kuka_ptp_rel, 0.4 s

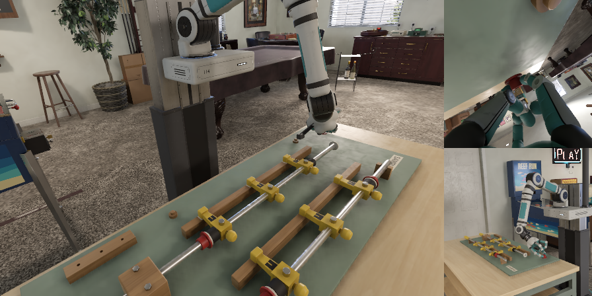R joints -10 58 103 66 56 -157, 474 263 57, -26 72 -64, -21 60 77, 39, tips 0 28 100, 17 -5 150, 16 22 109, -16 22 108, -18 -4 150. Torso joints 771. Base. Camera 865 -600 452, -67 58 -47, 67 74 -6

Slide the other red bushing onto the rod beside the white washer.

PTP_REL {A1 -3.02, A2 -6.13, A3 2.33, A4 -7.25, A5 -9.24, A6 12.11}
GRIP(39.0)
